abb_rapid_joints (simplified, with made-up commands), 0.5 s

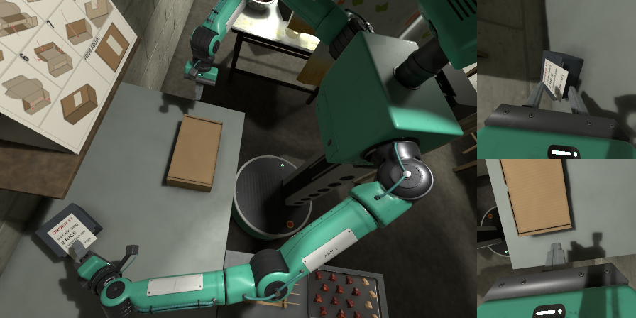R joints 97 47 -110 107 96 -60 -23, 566 -177 169, 4 25 -97, 99 -16 0, 0. L joints 54 31 -40 40 104 -48 -160, 868 362 97, 65 -57 -50, -37 33 -87, 50. Torso joints 688. Base. Camera 595 409 876, -22 -41 -88, -97 4 23
T_ROB_R: MoveAbsJ [96.9,46.5,-110.4,107.4,95.9,-60.2,-23.2], v10, fine, tool0;
T_ROB_R: g_MoveTo 0.0;
T_ROB_L: MoveAbsJ [54.4,31.3,-39.7,39.6,104.0,-47.9,-159.8], v10, fine, tool0;
T_ROB_L: g_MoveTo 50.2;
Set_torso [687.8];
Set_base [0.0,0.0,0.0];

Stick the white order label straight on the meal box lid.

T_ROB_R: MoveAbsJ [97.0,46.6,-110.4,107.5,95.8,-60.2,-23.2], v10, fine, tool0;
T_ROB_L: MoveAbsJ [56.0,28.6,-39.5,35.3,103.6,-47.6,-161.6], v40, fine, tool0;
T_ROB_L: g_MoveTo 0.3;
Set_base [-0.1,0.0,0.0];
